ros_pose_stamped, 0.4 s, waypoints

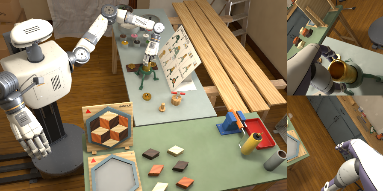R 538 -218 1281, 0 0 -100, 100 0 0, 96, tips 15 -12 123, 21 106 124, 4 106 125, -13 107 122, -28 104 102. L 227 634 987, -1 1 -100, -46 89 1, 65, tips 15 -7 124, 23 -87 125, 6 -86 126, -10 -40 62, -22 -39 57. Base. Camera 1053 -301 2032, -44 50 -75, 68 73 9
right_pose: {position: {x: 0.5377, y: -0.2185, z: 1.2811}, orientation: {x: -0.707, y: -0.707, z: 0.000, w: 0.000}}
right_gripper: {position: 0.0960}
right_thumb: {thumb_x: 0.0149, thumb_y: -0.0120, thumb_z: 0.1231}
right_index: {index_x: 0.0211, index_y: 0.1056, index_z: 0.1242}
right_middle: {middle_x: 0.0039, middle_y: 0.1063, middle_z: 0.1253}
right_ring: {ring_x: -0.0125, ring_y: 0.1067, ring_z: 0.1216}
right_little: {little_x: -0.0281, little_y: 0.1044, little_z: 0.1022}
left_pose: {position: {x: 0.2266, y: 0.6343, z: 0.9870}, orientation: {x: 0.239, y: -0.971, z: -0.003, w: 0.002}}
left_gripper: {position: 0.0649}
left_thumb: {thumb_x: 0.0145, thumb_y: -0.0066, thumb_z: 0.1243}
left_index: {index_x: 0.0233, index_y: -0.0866, index_z: 0.1255}
left_middle: {middle_x: 0.0058, middle_y: -0.0864, middle_z: 0.1256}
left_ring: {ring_x: -0.0096, ring_y: -0.0400, ring_z: 0.0623}
left_little: {little_x: -0.0215, little_y: -0.0393, little_z: 0.0575}
base: {forward: 0.0000, left: 0.0000, turn_left: 0.000}

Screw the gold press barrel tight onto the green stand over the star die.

right_pose: {position: {x: 0.5380, y: -0.2187, z: 1.2811}, orientation: {x: -0.707, y: -0.707, z: 0.000, w: 0.000}}
left_pose: {position: {x: 0.2251, y: 0.6366, z: 0.9866}, orientation: {x: 0.646, y: -0.764, z: 0.000, w: 0.001}}
left_gripper: {position: 0.0651}
left_thumb: {thumb_x: 0.0143, thumb_y: -0.0061, thumb_z: 0.1243}
left_index: {index_x: 0.0233, index_y: -0.0868, index_z: 0.1255}
left_middle: {middle_x: 0.0058, middle_y: -0.0863, middle_z: 0.1256}
left_ring: {ring_x: -0.0096, ring_y: -0.0400, ring_z: 0.0656}
left_little: {little_x: -0.0212, little_y: -0.0392, little_z: 0.0586}
